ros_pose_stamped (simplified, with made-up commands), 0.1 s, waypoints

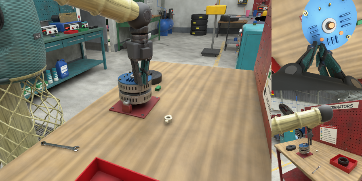R 750 -271 150, 0 0 -100, 84 54 0, 9. Camera 802 -954 424, -10 90 -42, 100 9 -4
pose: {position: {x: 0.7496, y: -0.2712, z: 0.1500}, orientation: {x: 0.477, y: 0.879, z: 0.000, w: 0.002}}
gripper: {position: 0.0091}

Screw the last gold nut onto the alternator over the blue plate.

pose: {position: {x: 0.7430, y: -0.2739, z: 0.1506}, orientation: {x: 0.726, y: 0.688, z: 0.000, w: 0.001}}
gripper: {position: 0.0065}
